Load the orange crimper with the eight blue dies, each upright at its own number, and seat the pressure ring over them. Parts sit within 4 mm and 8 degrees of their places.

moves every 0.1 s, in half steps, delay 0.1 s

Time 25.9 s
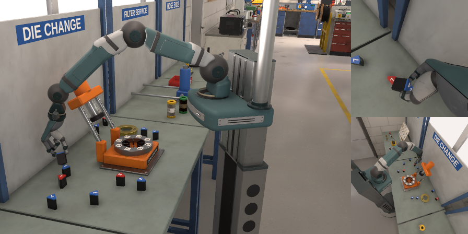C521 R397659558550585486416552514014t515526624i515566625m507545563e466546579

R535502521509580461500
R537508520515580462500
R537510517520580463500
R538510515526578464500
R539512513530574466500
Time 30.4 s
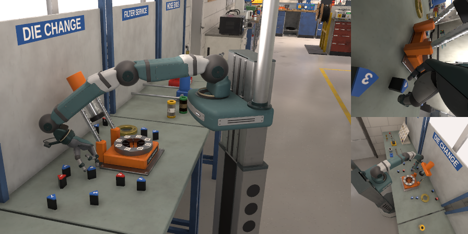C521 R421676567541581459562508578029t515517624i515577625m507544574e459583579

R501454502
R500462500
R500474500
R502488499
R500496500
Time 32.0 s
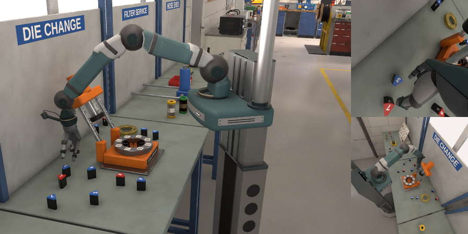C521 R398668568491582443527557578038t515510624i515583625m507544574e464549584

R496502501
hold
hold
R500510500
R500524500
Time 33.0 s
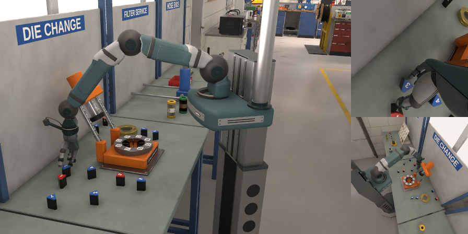C521 R395679568484580442521560577038t515510624i515583625m507544574e461555584

R500514500t500506500i500495500
R498504501t500504500i500495500
R500502500t500503500i500496500
Rt500503500i500496500
Rt501504500i500496500
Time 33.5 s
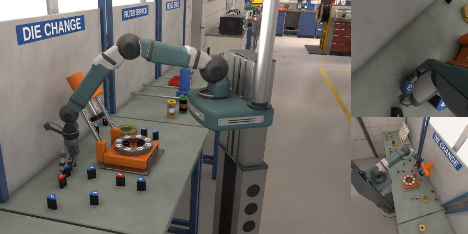C521 R395683568484580442521560577027t515517624i515575625m507544574e460558584

hold
Rt501513498i501489498m500500498
Rt501521495i502481495m500500497
Rt502523494i503479494m500500497
R500496500t501520494i503480494m500500497
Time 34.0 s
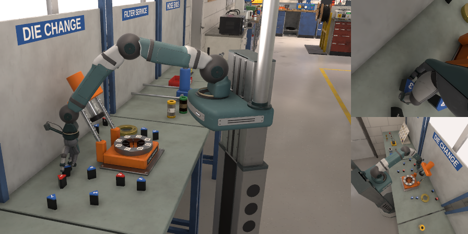C521 R395683568484580442521560577020t515522624i515570625m507544573e461558584

R500490500t501519495i503480494m500500497
R500476500i502479494m500500497
R500460500500498500500m500500497
R506448498500490503500m500500497
R511446492499478506500
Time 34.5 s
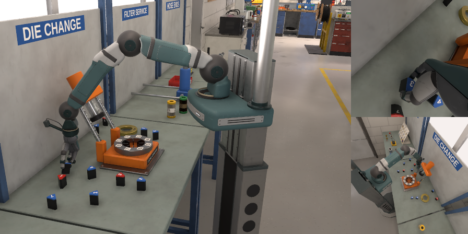C521 R395678568484580442520560577014t515527623i515568625m507544567e462555584

R519458486500458510500t502518495m500500497
R526474478501442512500
R532486472503428515500
R537492469506420518500m500501499
R538496467507416520500
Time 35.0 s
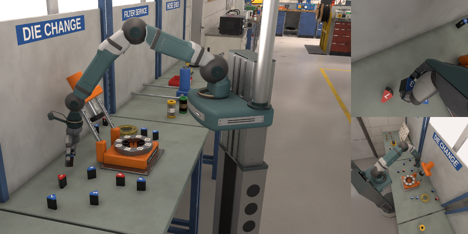C521 R401669563503580439480560578014t515526623i515568625m507544564e466543583

R540496466510416520500
R540496463512416521500
R540494463515416521500
R541494461515414521500
R543496461518414522500
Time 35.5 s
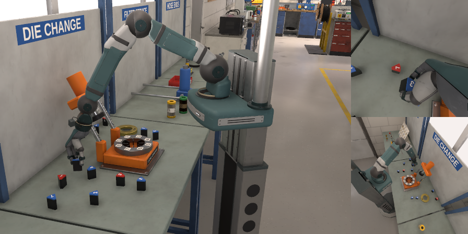C521 R413668555528588461420543541015t515526623i515568625m507545563e471537578

R545496460519416523500
R545498460519420523500
R540510466518432522500
R530522473515448517500
R520536483510468510500
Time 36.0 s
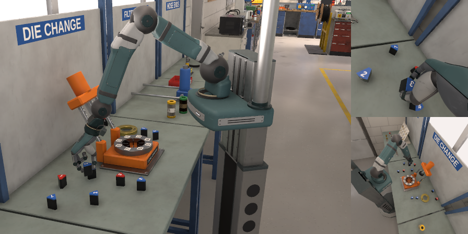C521 R424669547523597499405522477015t515526623i515568625m507545563e476533571

R510542490504484505500
R505534494501494502500
R503522498
R500510500
hold
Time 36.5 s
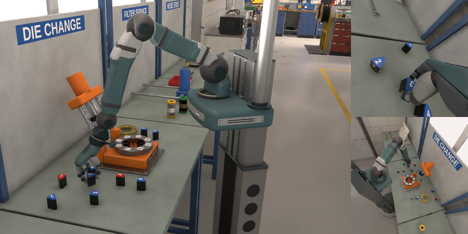C521 R427678544518598507409519463015t515526623i515568625m507545563e473539567

hold
hold
R500504500500502500500t501513497i503484495
R500510500499504498500t500509498i502487496
R498516501499504496500t500507499i502490498
R498520501499504496500t500506499i501492498
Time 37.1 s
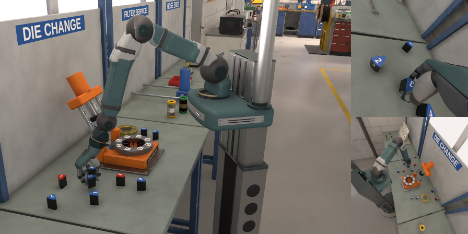C521 R427680544518598507409519464015t515526624i515567625m507545563e472541567

R500516500499504498500t500505499i501494499
R500510500499502498500t500504499i500496499
Rt500502500i500499500
Rt501500500i500502500
Rt500498500i500504500
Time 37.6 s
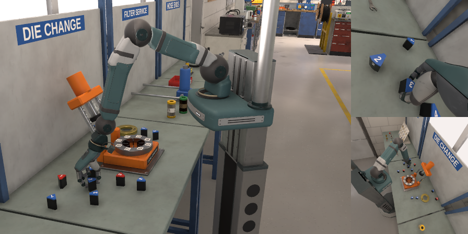C521 R427683544521598506408521466018t514523624i516566625m507545563e471544567

Rt500497499i500506500
Rt500497500
Rm500499503
Ri500502500m500499506
Rt501499500
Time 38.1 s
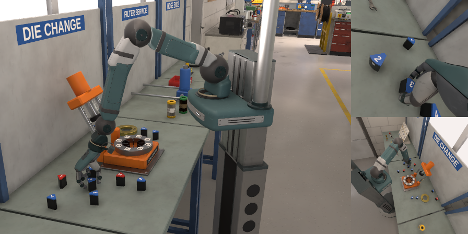C521 R427683544521598506408521466024t514520624i516573625m507544563e471544567

R500496500498500504500i500502500m500500506
R501490502497500507500m499500506
R501486502495500511500
R501482502493500515500t500501500
R503484500495500514500t500505500i500496500m501500500
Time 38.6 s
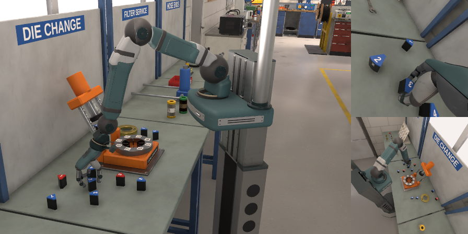C521 R427682545517598504408518466026t515519624i515575625m506543572e471542567

R504488502496500508500t500504500i499497500m500500501
R501494502498500504500t500504500i500497500
Rt500503500i500497500
Rt500503500
Rt500498500i500497500
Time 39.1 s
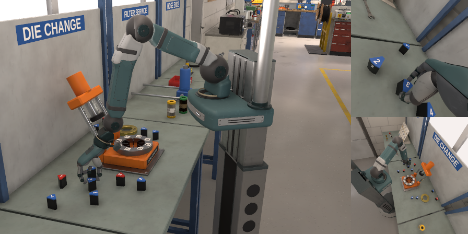C521 R427679545509600501406509466019t515523624i515571625m506543574e472540568

Rt500498500i500497500
hold
Ri500497500
Ri499497500
hold
Rt500502500i500499500
Rt501506499i501496499m500500497
R500500500498502501500
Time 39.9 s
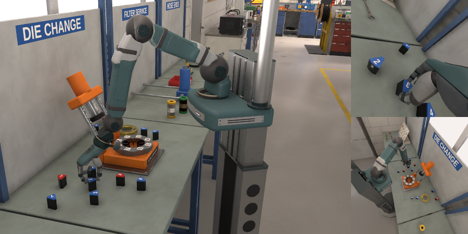C521 R427679545509600501406509466018t515522624i515567625m506543574e472540568

R498500501493512497500t500506499i500496499m500500497
R500500503485526496500m500500497
R499502506475540496500m500500497
R501502509468550496500i501496499m500500497
R503502510463554497500m500500497
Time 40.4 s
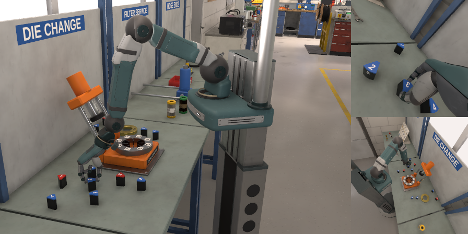C521 R427679545510599488402508483016t515524624i515567625m506543569e472541568

R504504509460554499500
R506504508459550505500m500501498
R506504508457546509500
R505506506453542514500
R506506508453538517500
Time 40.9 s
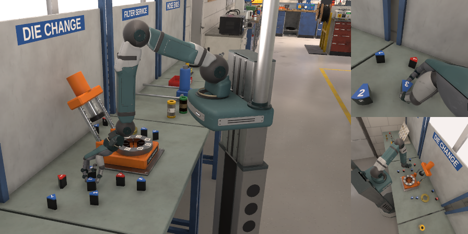C521 R427679545493587451404508528016t515524624i516567625m506544566e469546570

R506506505462528515500
R505506504472518513500
R502504503483510507500
hold
R500500500
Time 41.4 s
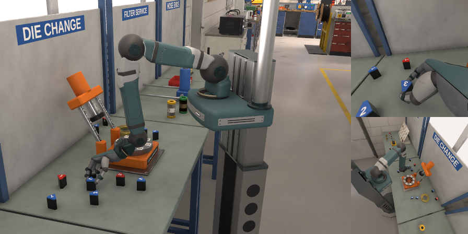C521 R427680546470566431412509547016t515524624i516567625m506544566e465557569

Rt502505499
Rt502507499i500494499
Rt502513497i501488497
Rt502518496i502484496m500500499
R500496500m500500498
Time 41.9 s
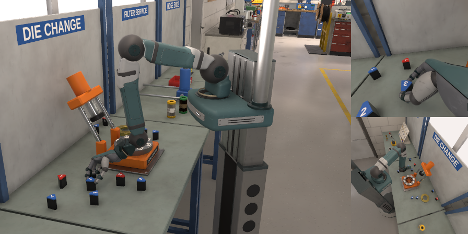C521 R427680546470566431412509547016t516524624i516566625m506544566e465557569

R500488500i502484495
R500472500t501517496i502483495m500501498
R503456498
R517442490500496500500
R536436481500492500500
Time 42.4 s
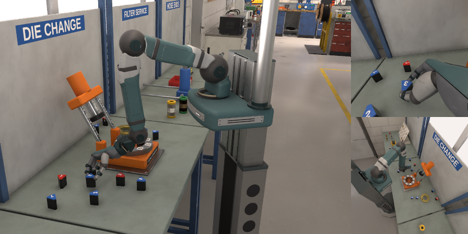C521 R428674546470566431412509547015t516526624i515566625m506545563e466552569

R563444467500486500500
R585456453500482500500
R598464444500476500500
R606468438498474501500
R606474431498470501500
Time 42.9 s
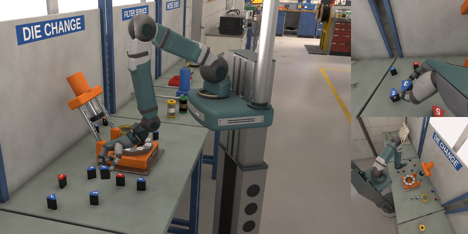C521 R446661536480566428406508534015t516526624i515566625m506545563e476538562

R601482424499468498500
R598490417499466498500
R597494412499464498500
R601498414500464500500
R605500419500464500500
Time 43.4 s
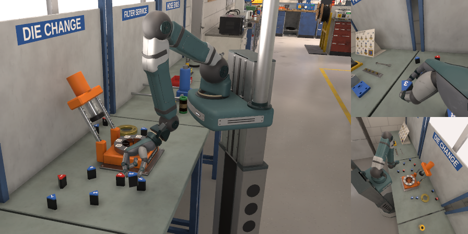C521 R473656516502566425401508505015t516526624i515566625m506545563e490535546

R610500427499464498500
R612498433499464498500
R617494440499464498500
R607492450499468498500
R566494472500480500500
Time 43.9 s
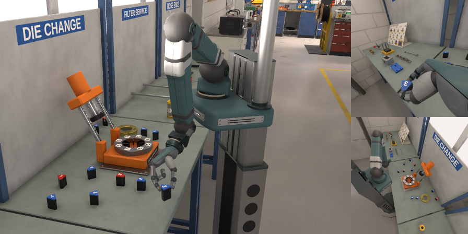C521 R502656498526566430404509473015t516526624i515566625m506545563e509534532

R525496490
R506498498
R502500499499500498500
Rt501516495
R500498497
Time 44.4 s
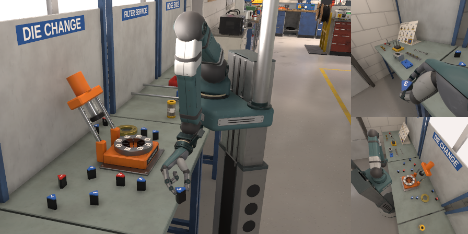C521 R511655494532566432407509465015t516526624i515566625m506545563e515533530

R498496487500498500500
R499494471
R506490451500494500500
R521486438500490500500
R546482437498484501500
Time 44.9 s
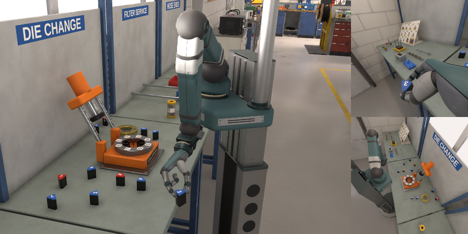C521 R512654488534566433408509463015t515526624i515566625m506545563e518531530

R572480443498478501500
R597480457500474500500
R612482471500472500500
R621484486500470500500
R622486498500470500500
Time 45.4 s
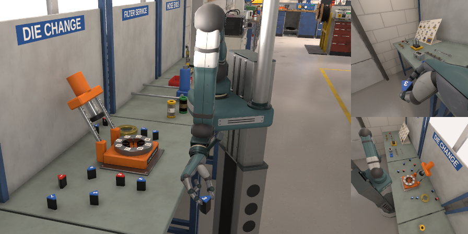C521 R532650475546566441417508444015t515526624i515566625m506545563e532527530

R615488506499472498500
R602490508499476498500
R577492508499482498500
R552494507502488499500
R527496503502494499500
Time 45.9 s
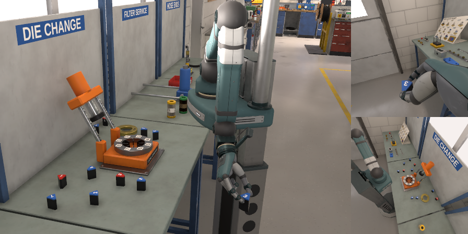C521 R560647475558566453432508427015t515526624i515566625m506545563e547525531

hold
hold
hold
B500500498
B500500493
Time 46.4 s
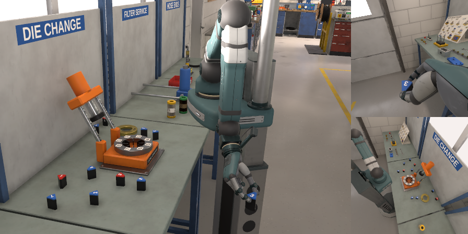C521 R563647476560566455434509425015t515526624i515566625m506545563e549524532

B500500485
B500500476
B500500467
R498498501 B500500460
B500500454
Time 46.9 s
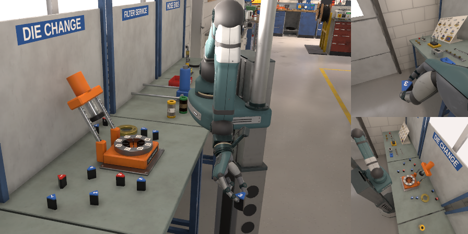C521 R553647476556566450428509431015t515526624i515566625m506545563e544524532

B500500447
B500500441
B500500435
R497500502 B500500431
B500500427
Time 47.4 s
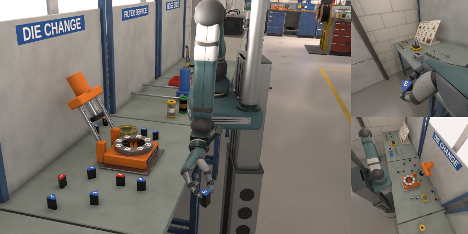C521 R526647479544566439415509449015t515526624i515566625m506545563e530524536

R500498503 B500500423
B500500421
B500500419
B500500418
B500500417
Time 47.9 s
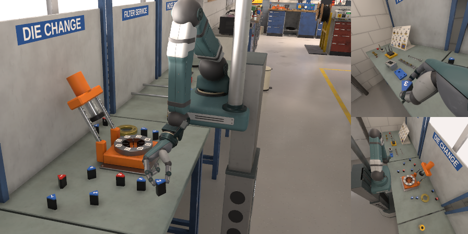C521 R492647494524566429403509476015t515526624i515566625m506545563e513524547

B500500417
B500500418
B500500421
B500500425
B500500429
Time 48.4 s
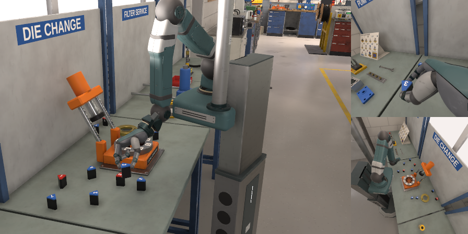C521 R462647519501566425401509507015t515526624i515566625m506545563e499524563

B500500433
B500500438
Rt500516496i503482494 B500500444
B500500450
B500500457
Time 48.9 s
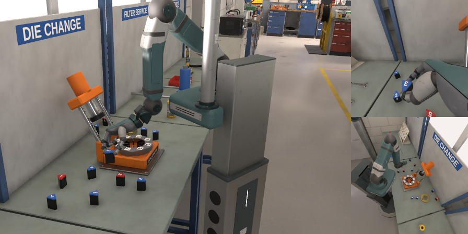C521 R446647543483566427405509530015t514526624i515566625m506545563e491524578

R500498500 B500500464
B500500471
R502498499 B500500479
Rt503517496 B500500488
R502500499 B500500495
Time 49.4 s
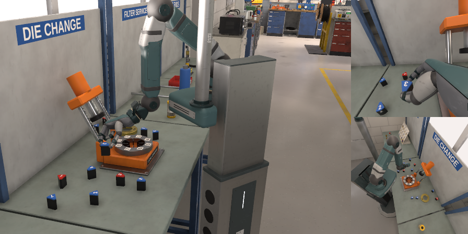C521 R440647556475566429409509541015t513525624i516566625m506545563e489524587

B496500497
B490500493
B484500486
B478500480
B471501475
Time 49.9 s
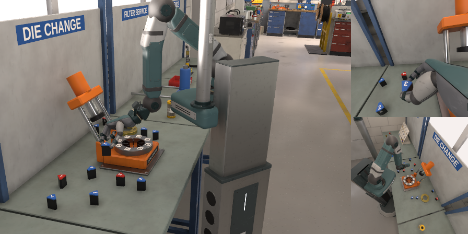C521 R442647556473566430410509543015t514525624i516566625m506545563e491524585

B465501469
B460501466
R500498500 B455502462
Rt504517496i502483495 B450502456
R501498502 B446502453
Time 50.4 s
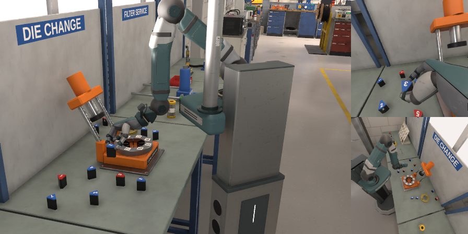C521 R447647553464566434417509555015t514525624i516566625m506545563e499524577

B441503450
B437503446
B435503445
B432504442
B430504439
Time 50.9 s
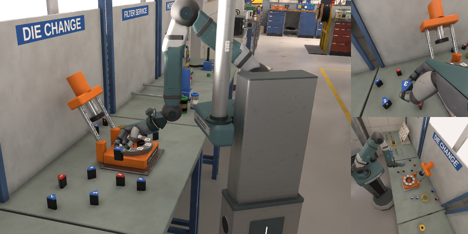C521 R456647546451566443429509570015t516526624i515566625m506545563e511524559

B429504439
B428504438
B427505437
B427505438
Rt501516495 B428504440
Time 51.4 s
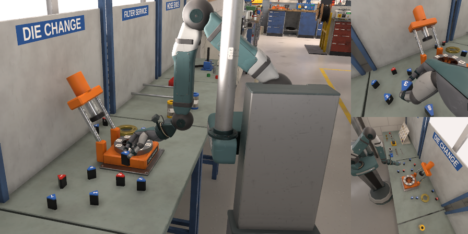C521 R464647537439566456449509585015t516526624i515566625m506545563e521524537

B429504442
B431504441
B434504443
B437504446
B441504450
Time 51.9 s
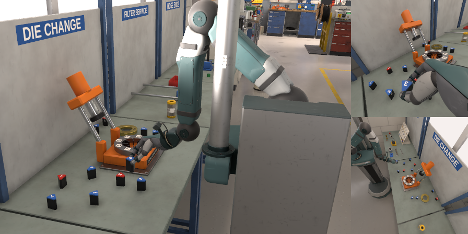C521 R470647525431566471469509595015t515526624i515566625m506545563e525524512

B445503454
B449503458
B453503461
B458502466
B464502472
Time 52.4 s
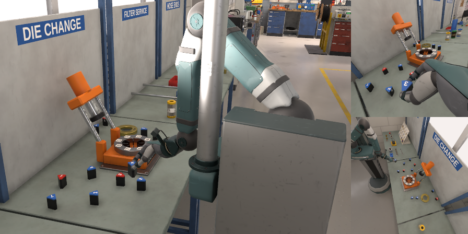C521 R472647517427566484486509599015t515526624i515566625m506545563e524524494

B470501476
B476501482
R500498500 B483501488
B489501492
R500500500 B495501496
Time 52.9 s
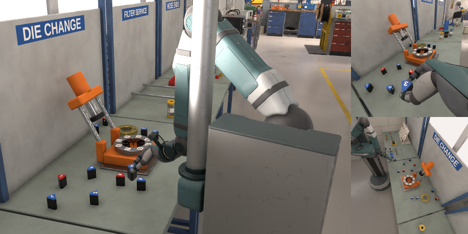C521 R472647512426566489493509599015t515526624i515566625m506545563e522524484

hold
hold
hold
hold
hold
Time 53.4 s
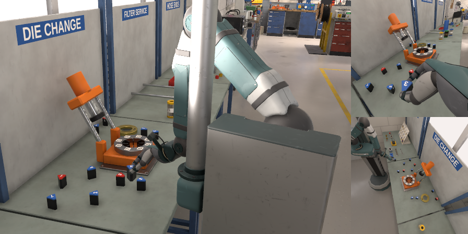C521 R472647511426566489494509599015t515526624i515566625m506545563e522524483

hold
hold
Rt500516496
hold
B500500500
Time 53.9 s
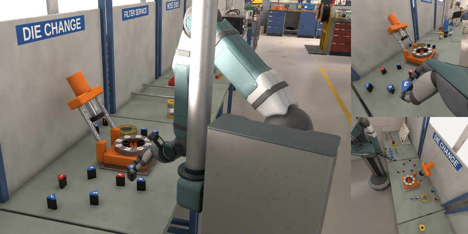C521 R472647512426566490494509599015t515526624i515566625m506545563e522524483

R501500512500502500500
R498500528500504500500
R496500552502508499500
R494500576500510497500
R492502597500512497500
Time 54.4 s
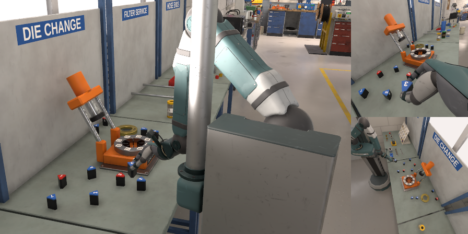C521 R471647520426567493498509600015t514525624i515566625m506545563e523525485

R491502610502514496500
R491504617502512496500
R492502619502512496500
R494502621502512496500t503516496
R495502620502510496500
